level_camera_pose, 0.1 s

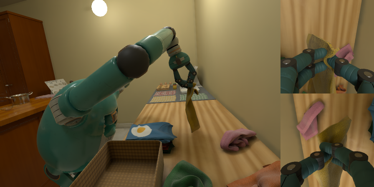R 206 112 666, 33 94 -7, -92 34 20, 0, tips 0 -1 144, 12 -4 144, -12 12 146. L 243 114 823, 33 94 -8, 92 -34 -22, 0, tips 0 8 145, 12 -8 145, -12 -7 144. Base. Camera 1156, -2 18 98, 99 12 0
R552528417533594493408534520000t500500500i500500500m500500500 L561529456533594492592466478000t500500500i500500500m500500500 B500500500

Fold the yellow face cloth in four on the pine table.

Rt500526481i500481487m500476488 Lt500471482i500522489m500518490 B498531501
